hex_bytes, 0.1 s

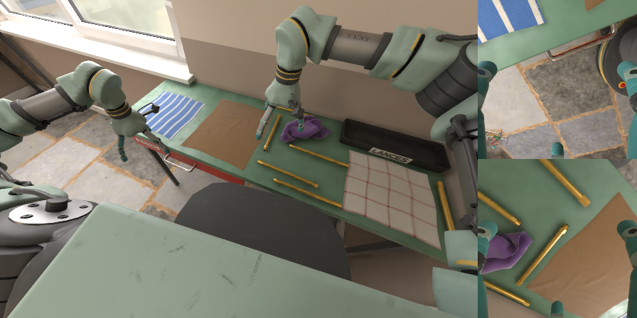R 119 368 390, 0 100 0, -96 0 28, 142, tips 0 -82 147, 71 41 147, -71 41 147. L -337 453 365, 0 100 0, 96 0 -28, 142, tips 0 82 147, 71 -41 147, -71 -41 147. Base. Head 16 56. Camera 1247, 0 83 56, 100 0 0

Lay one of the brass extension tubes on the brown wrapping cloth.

8028108028008008000008008008008008008008008008008037FC81180080080000080080080080080080080080080084F8EC7A5800800
